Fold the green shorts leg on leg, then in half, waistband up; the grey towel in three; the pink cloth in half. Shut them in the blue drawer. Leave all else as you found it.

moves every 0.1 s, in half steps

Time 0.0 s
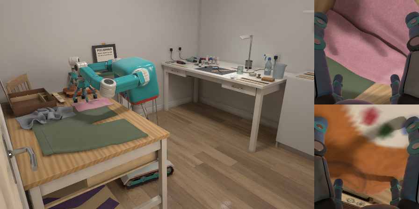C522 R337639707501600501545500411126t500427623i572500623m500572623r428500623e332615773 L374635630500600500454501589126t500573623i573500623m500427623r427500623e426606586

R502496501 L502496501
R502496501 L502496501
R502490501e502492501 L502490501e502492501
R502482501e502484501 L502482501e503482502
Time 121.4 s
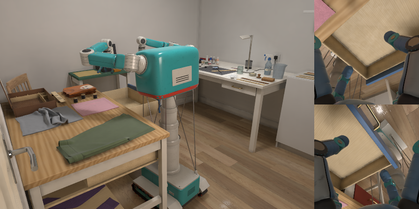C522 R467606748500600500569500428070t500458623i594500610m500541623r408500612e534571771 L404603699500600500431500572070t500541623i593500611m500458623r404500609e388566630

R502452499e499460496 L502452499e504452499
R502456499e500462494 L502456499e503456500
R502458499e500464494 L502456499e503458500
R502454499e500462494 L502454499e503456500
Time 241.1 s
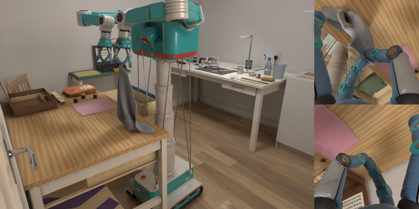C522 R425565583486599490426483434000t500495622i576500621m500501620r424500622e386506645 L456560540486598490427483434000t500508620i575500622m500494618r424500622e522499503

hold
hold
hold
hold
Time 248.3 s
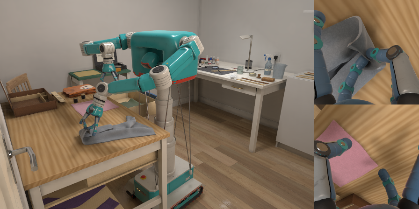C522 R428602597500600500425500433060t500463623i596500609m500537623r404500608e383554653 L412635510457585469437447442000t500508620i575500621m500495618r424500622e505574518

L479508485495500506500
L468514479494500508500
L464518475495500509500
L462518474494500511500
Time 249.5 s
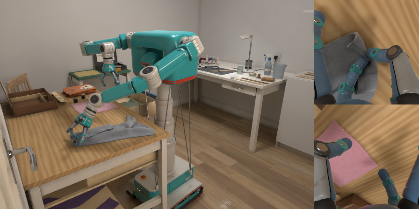C522 R428602597500600500425500433060t500463623i596500609m500537623r404500608e383554653 L397642500448577462444436447000t500508620i575500621m500495618r424500622e493577533

R520506488500504500500t500501500m500499500
R540514474500510500500t500505499i499500501m500494499r502500502
R556520463500512500500t500501500i501500500m500500501r500500501
R564524460499514502500m500500501
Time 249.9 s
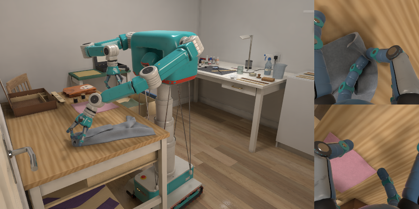C522 R437606591500600501421501439056t500466623i596500609m500535623r404500609e386557645 L398643500448577462444436447000t500508620i575500621m500495618r424500622e493577533

R571532458499514502500
R574538455498516499500r499500499
R576542452498518499500
R577546454500518500500
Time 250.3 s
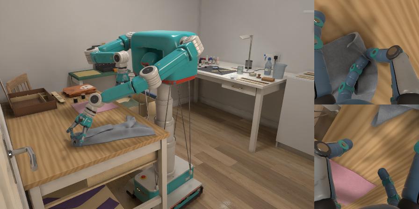C522 R450614582500600500415500448058t500465623i595500610m500536624r405500610e397563631 L398643500448577462444436447000t500508620i575500621m500495618r424500622e493577533

R578550456500516500500
R576554459498516499500
R572556461497516500500
R566558464499516502500
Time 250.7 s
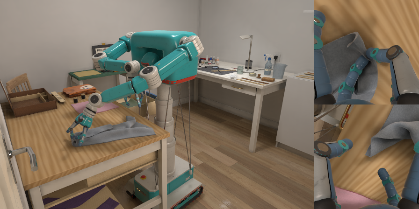C522 R466626572500600500409500459058t500465623i595500610m500536624r405500610e411571620 L398643500448577462444436447000t500508620i575500621m500495618r424500622e493577533

R561558467500514500500
R554554472498512499500
R545548477498510499500
R535540483497510500500
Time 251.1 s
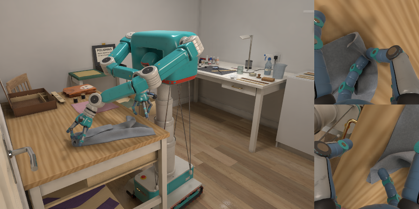C522 R479639565500600501405500468058t500465623i595500610m500536624r405500610e424578615 L398643500448577462444436447000t500508620i575500621m500495618r424500622e493577533

R522522492
hold
R502496501500500500500
R500496500
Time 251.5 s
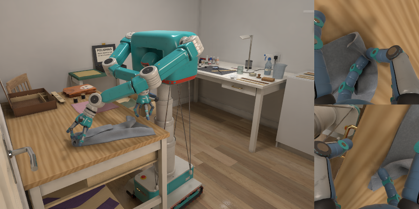C522 R481641565500600500405500470058t500465623i595500610m500536624r405500610e428579614 L398643500448577462444436447000t500508620i575500621m500495618r424500622e493577533

hold
R502498501
R502512501e500500500
R500526500
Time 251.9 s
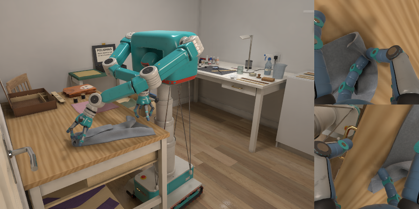C522 R481644565500600500405500470058t500465623i595500610m500536624r405500610e428579614 L398643500448577462444436447000t500508620i575500621m500495618r424500622e493578533

R499528502
R497524503
R486514504500494500500
R475504505500488500500
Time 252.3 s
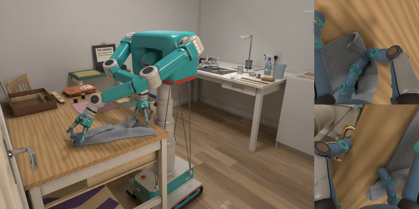C522 R478648565500600500405500467058t500465623i595500610m500536624r405500610e428581615 L398643500448577462444436447000t500508620i575500621m500495618r424500622e493578533

R464498506500486500500
R456498505500484500500
R455496504500482500500
R453496503500482500500
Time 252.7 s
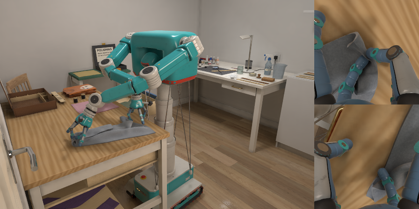C522 R470649566500600500409500458058t500465623i595500610m500536624r405500610e421580618 L398643500448577462444436447000t500508620i575500621m500495618r424500622e493578533

R455496504500482500500
R456496505500484500500
R458496504500484500500
R459496502500484500500
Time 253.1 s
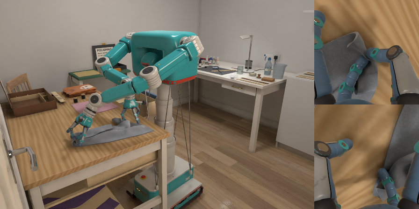C522 R459648567500600500416500445058t500465623i595500610m500536624r405500610e415579621 L398643500448577462444436447000t500508620i575500621m500495618r424500622e493578533

R463496503500486500500
R467496502500488500500
R472496503500490500500
R476498501500490500500e486486504
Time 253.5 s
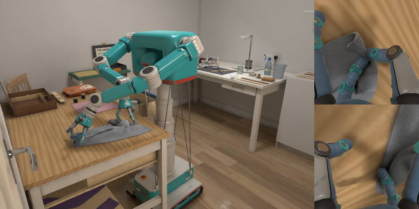C522 R452648567501600500422500438058t500465623i595500610m500536624r405500610e410577624 L398643500448577462444436447000t500508620i575500621m500495618r424500622e493578533

R486498501e493492502
Re499498502
hold
hold
hold
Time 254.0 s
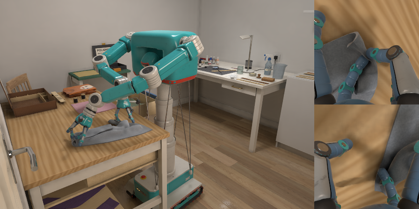C522 R451648567501600500423500437058t500465623i595500610m500536624r405500610e409576624 L398643500448577462444436447000t500508620i575500621m500495618r424500622e492577533

hold
R503500500501502498500
R503502497503504497500
R504504495504504495500
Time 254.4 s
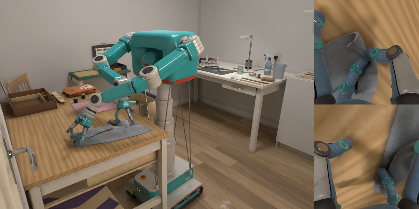C522 R451649567502600501422502438058t500465623i595500610m500536624r405500610e410576624 L398643500448577462444436447000t500508620i575500621m500495618r424500622e492577533

R504506495504504495500m500500499
hold
R504504501503502497500
Rm500502501
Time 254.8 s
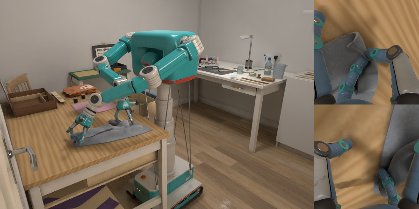C522 R452649566504600503420504440057t500465623i595500610m500535622r405500610e411577623 L398643500448577462444436447000t500508620i575500621m500495618r424500622e492577534

hold
Rm500502502
R505502504501504498500
R508504506501512498500m500502502
R509504508501518498500m500502502
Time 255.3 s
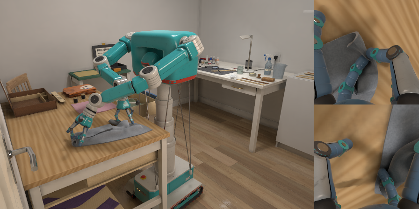C522 R452649566504600502418504443059t500465623i595500610m500536623r405500610e411577623 L398643500448577462444436447000t500508620i575500621m500495618r424500622e492577534

R510504510501520498500
R508506512501522498500
R508506515503524497500m500498501
R510506516503526497500
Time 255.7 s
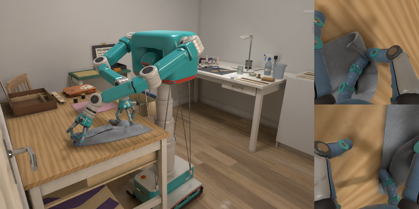C522 R454649567504600501411504454061t500465623i595500610m500538623r405500610e411579624 L398643500448577462444436447000t500508620i575500621m500495618r424500622e492577534

R510506516503528497500m500497501
R510506516503530497500
R510506516503530497500m500496501
R510506516501530498500
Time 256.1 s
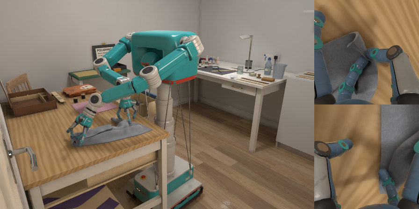C522 R455649569504600500404504473060t500465623i595500610m500537623r405500610e410581626 L398643500448577462444436447000t500508620i575500621m500495618r424500622e492577534

R512506517501532498500e498510509
R510506519503532497500
R509506518503530497500
R509506518503532497500
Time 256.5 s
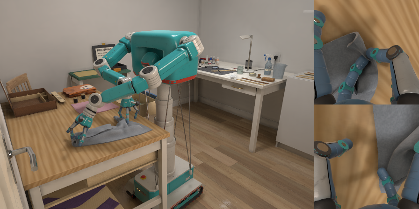C522 R457649571504600499400504497056t500465623i595500610m500534623r405500610e410582628 L398643500448577462444436447000t500508620i575500621m500495618r424500622e492577534

R509506518503532497500
R507506519501530498500
R506506518501530498500m500502501
R504506517501530498500
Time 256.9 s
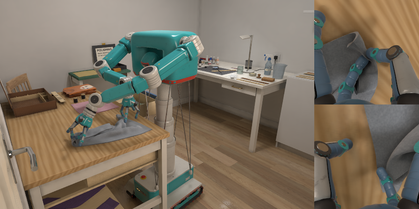C522 R459649574504600499402504519054t500465623i595500610m500532623r405500610e410585630 L398643500448577462444436447000t500508620i575500621m500495618r424500622e492577534

R504506517500528497500m500504501
R504504517500526497500m500505502
R503504515501524498500m500506502
R503506513501520498500m500507502
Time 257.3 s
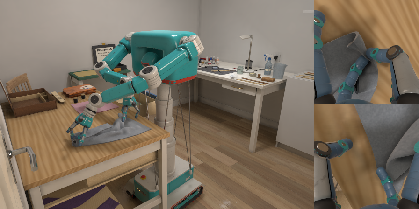C522 R459649576504600498407505535054t500465623i595500610m500532623r405500610e410588632 L398643500448577462444436447000t500508620i575500621m500495618r424500622e492577534

R504506511501518498500m500507502e496506507
R502504510m500508502
Rm500508502
R501506506500502497500m500509502
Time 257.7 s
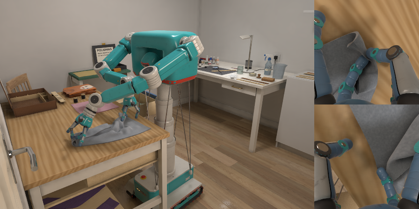C522 R460649577504600498410504544055t500465623i595500610m500533623r405500610e409588632 L398643500448577462444436447000t500508620i575500621m500495618r424500622e493578533

hold
Rm500509502
R501504506m500510502
R504494501505502504500
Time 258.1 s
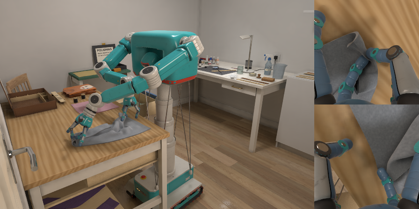C522 R460649577504600497410505544056t500465623i595500610m500534623r405500610e409588633 L398643500448577462444436447000t500508620i575500621m500495618r424500622e493577533

R508484499506502508500m500510502
R507484498
R503492500500500503500m500499500
Rm500494499
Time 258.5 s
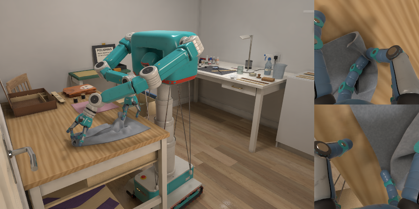C522 R461647577500600500411500545065t500465623i595500610m500543625r405500610e411587630 L398643500448577462444436447000t500508620i575500621m500495618r424500622e493577533

Rm500493499
R501496498t500504500m500495499r499500499
R499494492t500512500m500489499
R497494482502498501500t500512500m500487500
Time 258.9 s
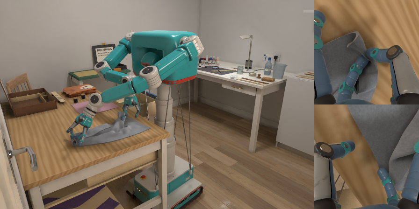C522 R460647575500600500411500545048t500471623i595500610m500533623r405500610e411587629 L398643500448577462444436447000t500508620i575500621m500495618r424500622e493577533

R496494476502498504500t500512500m500487500
R496494476502498504500t500505500m500489500
R495496478502498504500t500504500m500494500
R493498481502500504500t500503499i501500499m500495498
